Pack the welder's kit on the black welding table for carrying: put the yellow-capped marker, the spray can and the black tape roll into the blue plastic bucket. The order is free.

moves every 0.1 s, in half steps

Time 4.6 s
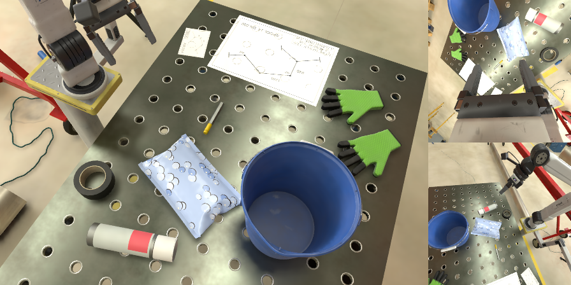C561 R466608351539587470411526462068

R500500500500500500482
R504510490499504501500
R509524476494510503500
R512546463489518506500
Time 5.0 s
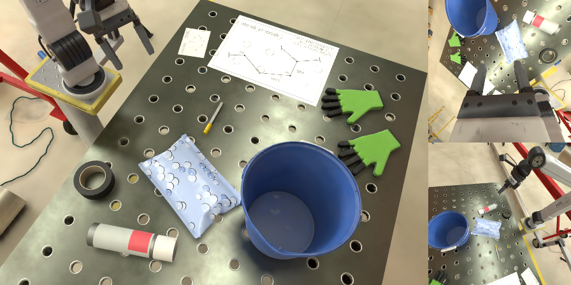C561 R467611348536587466409524466050

R508562456483524506500
R499578456482528508500
R491586459479530508500
R481594467478532507500
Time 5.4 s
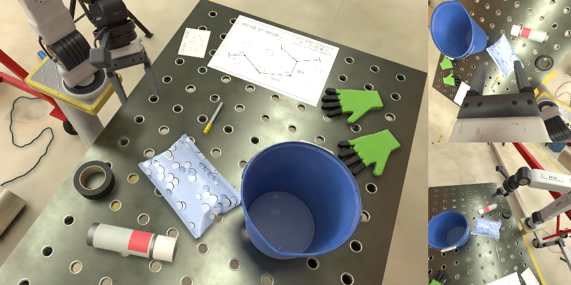C561 R467628339522583448403515482050

R472598474478532507500
R464600480480530507500
R460598485483528506500
R456596489487528505500
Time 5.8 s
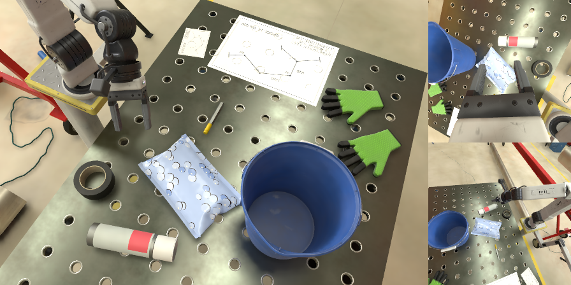C561 R460646335508576436401510499050

R454596494487528505500
R452596497490528505500
R450596501492528506500
R449598502493528505500
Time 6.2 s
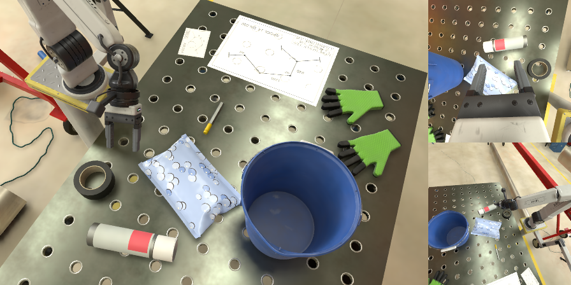C561 R449669335490571430402506521050

R449600502493528505500
R449600505496528504500
R448602510499530504500
R447602511499530504500
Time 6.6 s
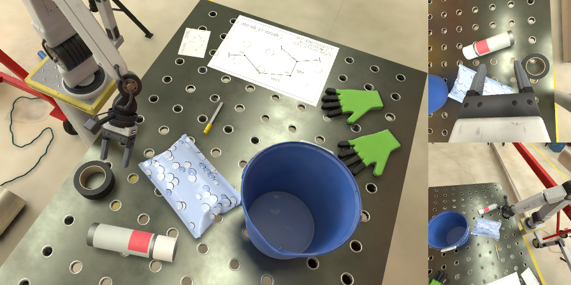C561 R438690336473568432408504540050

R448604512499530504500
R450602514499528504500
R450598517500528503500
R453590519503526503500
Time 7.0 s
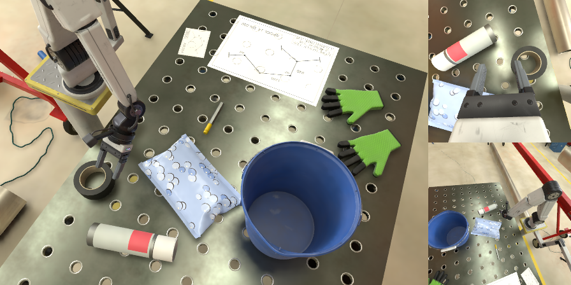C561 R428711339458567439418502557050

R460580517501522501500
R468564514500518503500
R474550511500514503500
R482530508500508500500
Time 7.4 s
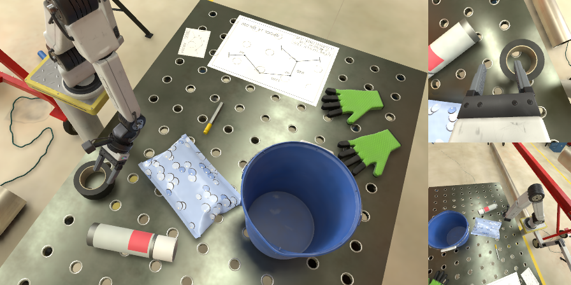C561 R421723342450566444425500567050

R492514503500504500500
hold
hold
R500502500
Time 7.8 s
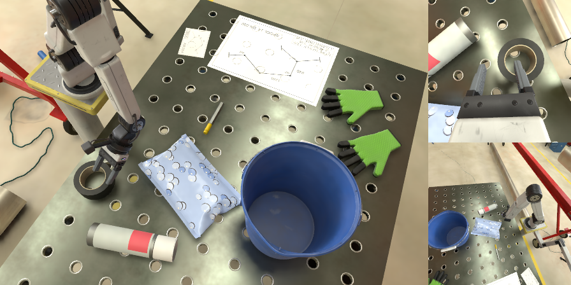C561 R421724342450566445426500567050

R496518496
R491534489
R488544486
R488546486
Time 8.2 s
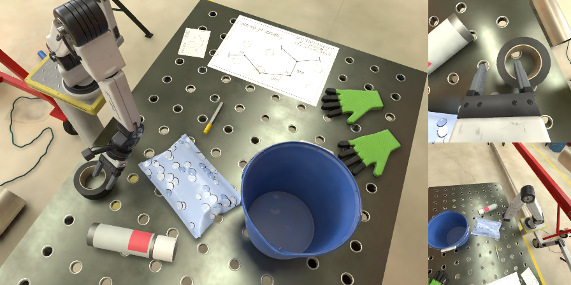C561 R419731340450566445426500567050

R490542488
R491536489
R491528492
R493524493
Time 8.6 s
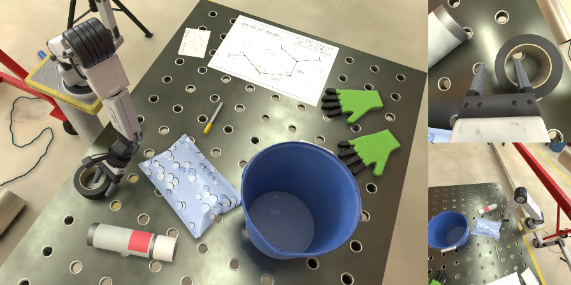C561 R417739338450566445426500567050

R495518493
R497514497
R499506499
hold
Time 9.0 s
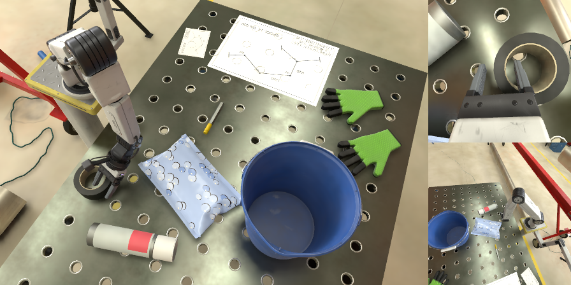C561 R416741337450566445426500567050

hold
R500500500500500500460
R500500500500500500460
R500500500500500500465
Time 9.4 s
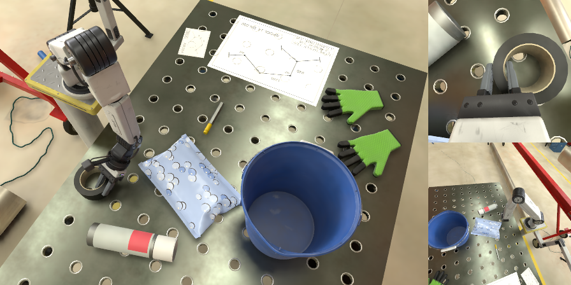C561 R416741337450566445426500567023

hold
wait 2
R504482498
R508462497499498499500
R519440491497496497500
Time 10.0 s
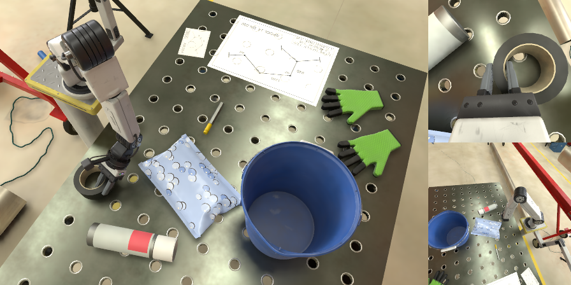C561 R417739337450567445426500567023

R533424484496494496500
R551414479494490495500
R565410476491488492500
R575412474491486489500
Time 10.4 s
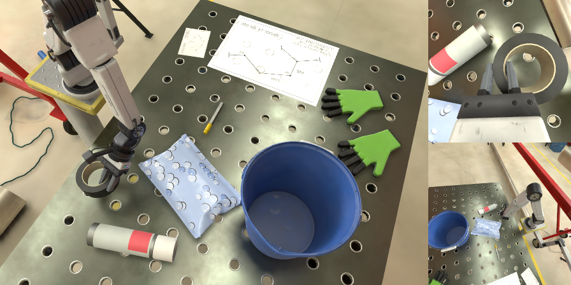C561 R427720333457566438422507562023

R578414474491486489500
R581418473492488490500
R582418475492488490500
R587420476494486489500
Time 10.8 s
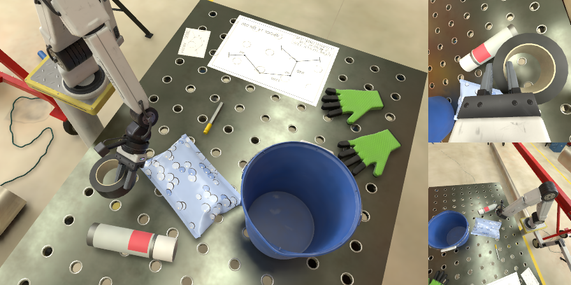C561 R444703327468565431418517554023

R588422477494486489500
R590424479495488487500
R590426479497488489500
R591428480497488489500
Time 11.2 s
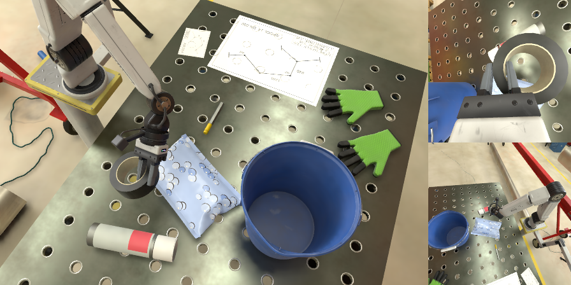C561 R462687323480565427415526546023

R593430481498488490500
R594430483499490489500
R596432484501490490500
R597434485501490490500
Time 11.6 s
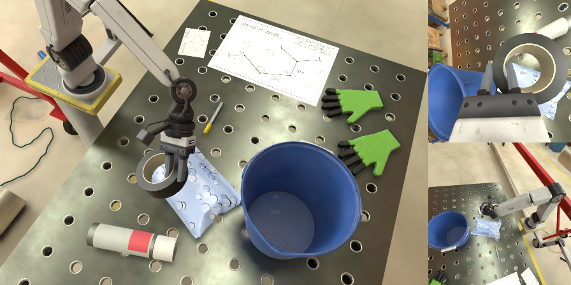C561 R479674320490566425414532540023

R598436487504490490500
R601440487505490488500
R603444488505490488500
R604448487508490488500
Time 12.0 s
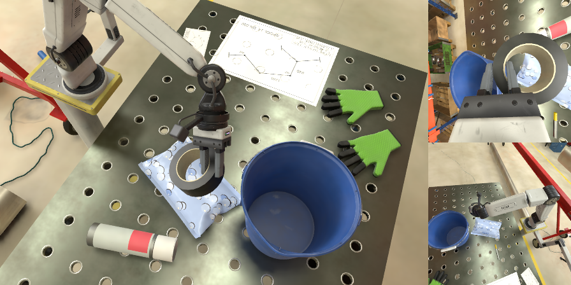C561 R503660317501569427414538534023

R606452488511490488500
R601462490512490490500
R596474493512490490500
R585488493512492490500
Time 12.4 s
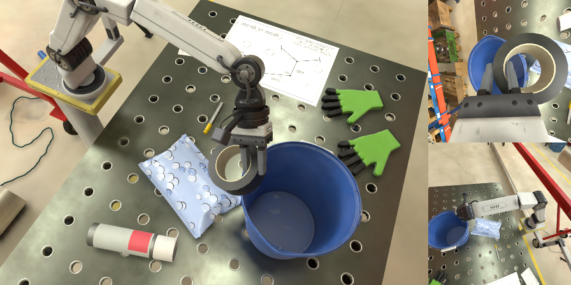C561 R524653315512574434415542532023

R566498495510494492500
R538502497507496495500
R514500499
hold
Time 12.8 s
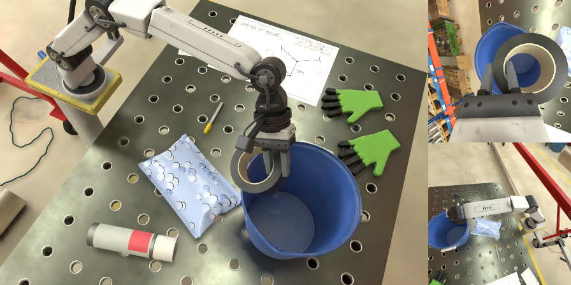C561 R533653314517577439416543532023

hold
R518494501504496498500
R540494504510494495500
R557516503515492492500
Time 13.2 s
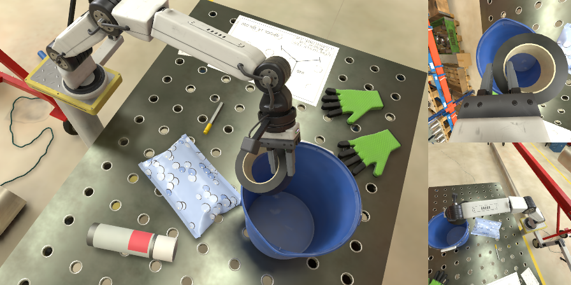C561 R537652314519579442416544531023

R564542504521492492500
R559574500522492493500
R550594499521494495500
R538608500518494495500
